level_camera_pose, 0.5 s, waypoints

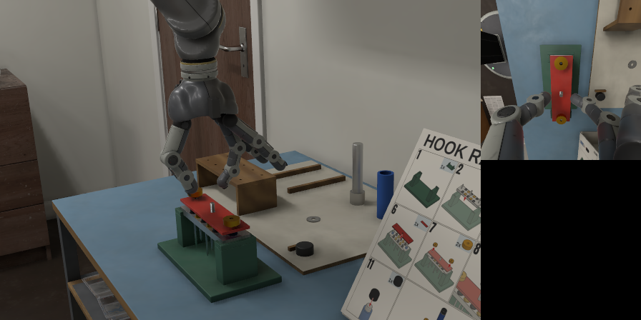R -75 383 1096, 1 100 0, 91 0 41, 35, tips 0 -30 176, 30 122 160, 0 28 178, -30 125 157. Base. Camera 540, -2 31 95, 100 5 0
R481596524501600500591500541035t500500500i500500500m500500500r500500500 B500500500

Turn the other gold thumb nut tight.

R478596530500600500538500592036i500503497
